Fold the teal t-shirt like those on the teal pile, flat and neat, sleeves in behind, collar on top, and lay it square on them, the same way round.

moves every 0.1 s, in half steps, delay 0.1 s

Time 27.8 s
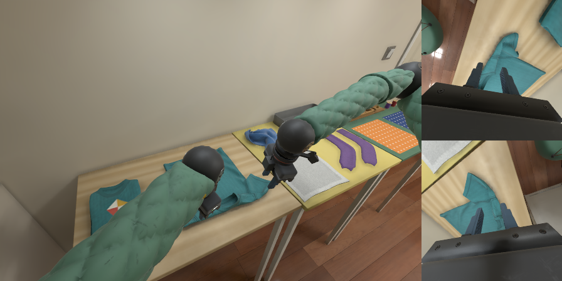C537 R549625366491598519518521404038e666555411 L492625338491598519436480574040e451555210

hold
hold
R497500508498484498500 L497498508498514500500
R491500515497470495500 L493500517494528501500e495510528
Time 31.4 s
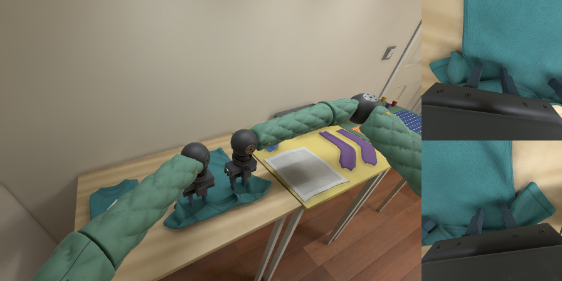C537 R529653383500600500590500544038e649586421 L490654364500600499590500543040e448577247

R515498472 L515496472
R517496468 L517496468
R515496468 L515496468
R515496468e494498499 L515498468e498500488
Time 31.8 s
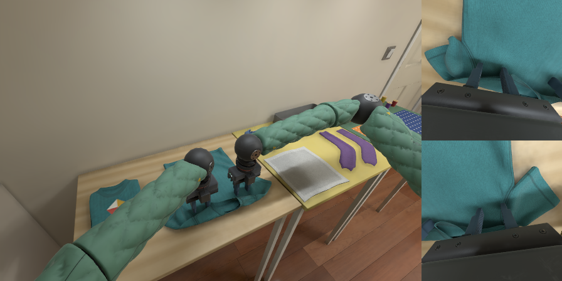C537 R532654377500600500590500543038e649586422 L493653358500600500590500543040e446577243

R515498468 L517498468
R518498466 L517496468
R517498468 L515496468
R515496470 L515496470
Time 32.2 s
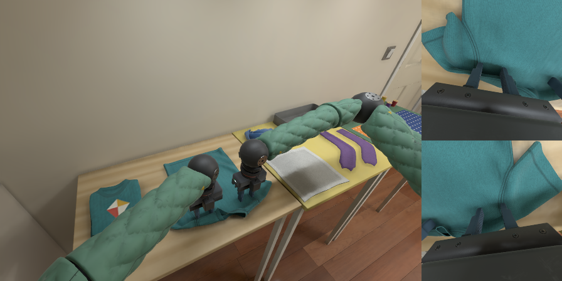C537 R535654370500600500590500543038e649585421 L496653351500600500590500543040e446576238

R509496481 L511498482
hold
hold
hold
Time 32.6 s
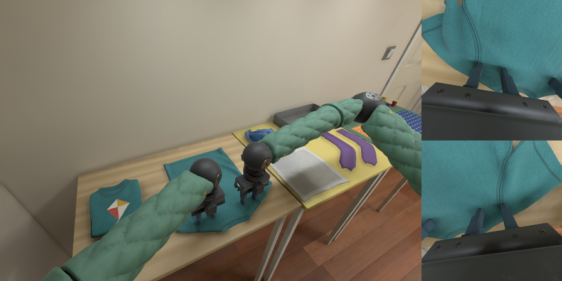C537 R537653367500600500590500543038e649585421 L498654348500600500590500543040e445576235

L502496498
R503496496
R506496489 L505496493
R511498484 L508496487
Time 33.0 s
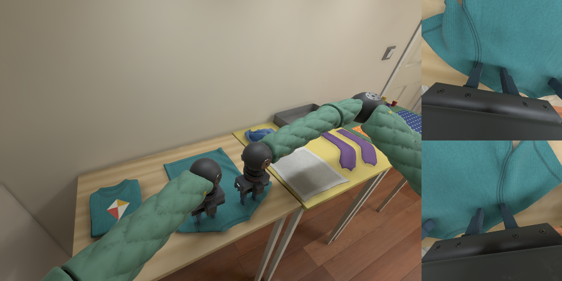C537 R537653366500600500590500543038e649585421 L498653348500600500590500543040e445576235

R511498480 L509496483
R511496480 L509496481
R511496480 L509496483
R509496483e494498499 L511496484
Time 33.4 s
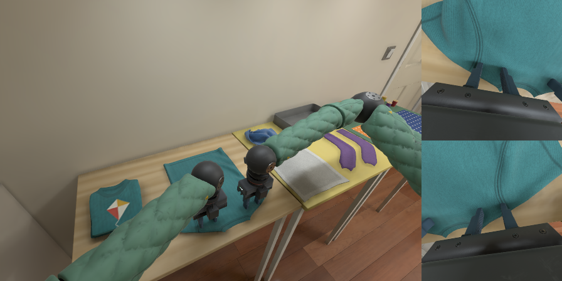C537 R539653362500600500590500543038e649585421 L500653344500600500590500543040e445576233

R506496489 L511496484
R505492493 L509494483e500498498
R503478494 L507488483
R502462498 L505478481
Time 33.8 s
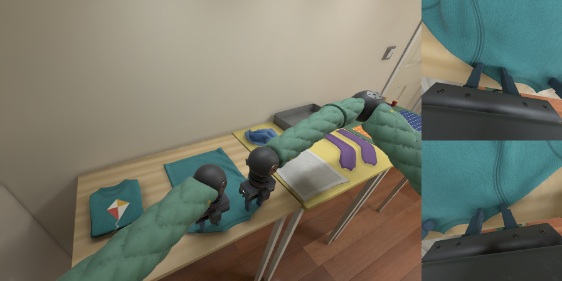C537 R540652360500600500590500543038e649583421 L501653341500600500590500543040e445576231

R502454498 L501470480
R502454500 L499464482
R494458509 L494468487
R486464522 L489472492
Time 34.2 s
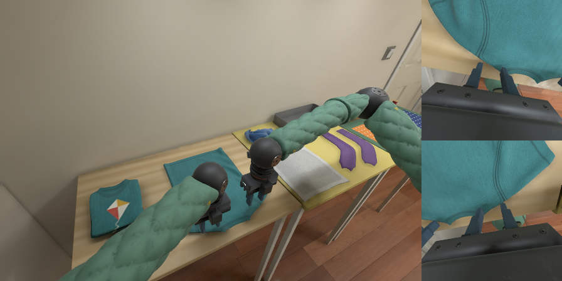C537 R540643360500600500590500543038e650580420 L501646337500600500590500543040e445574226

R476472537e490492496 L486474498
R465472551 L484474501
R455472564 L479474503
R448474572 L477474504e502494500
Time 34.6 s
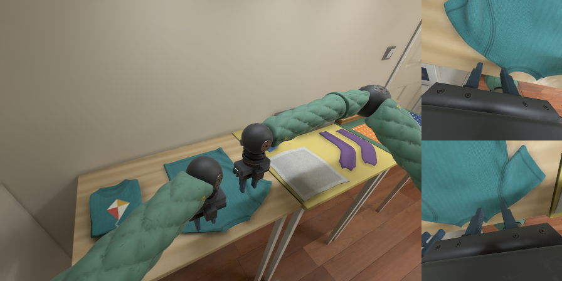C537 R533637370500600500590500543038e649577419 L497641337500600500590500543040e445573223

R442476580 L477474506
R438478583e458506495 L475474506
R436482581e451504492 L473478506
R437484575 L472482508
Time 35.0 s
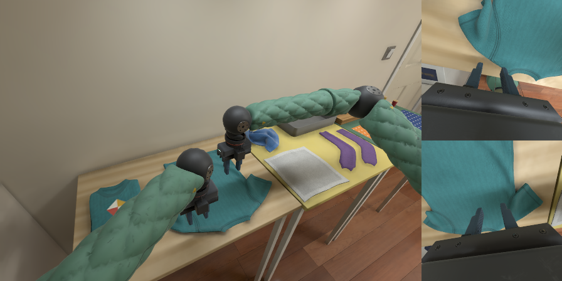C537 R520633387501600499590500543038e643578418 L491637338500600500590500543040e445571221

R441490565 L472484508
R444494556 L474486508
R446496546 L477490506
R445500540e439510486 L479492505
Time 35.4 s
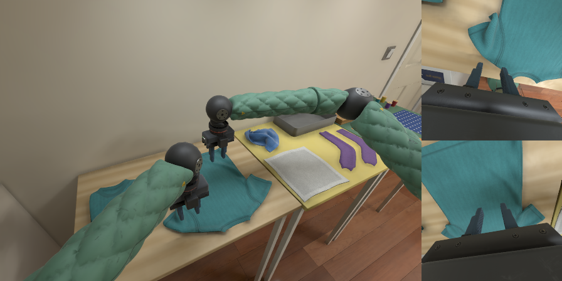C537 R507631401501600499590500543038e634579417 L485634340500600500590500543040e445571220

R442502531 L479496505
R441502527 L481496505
R435506524 L483498505
R434508520 L483498505
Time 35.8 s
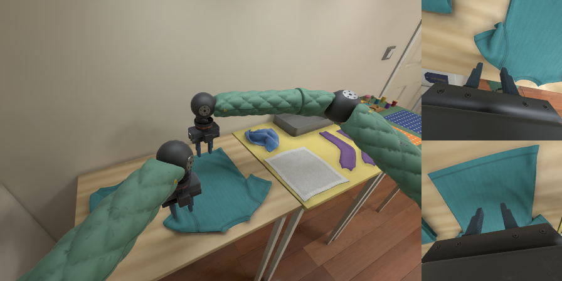C537 R493632408501600499590500543038e622580414 L480634341500600500590500543040e445572220

R435510516 L483498505
R435510512 L485498506
R436512510 L487500506e500504512
R436514506 L487500506
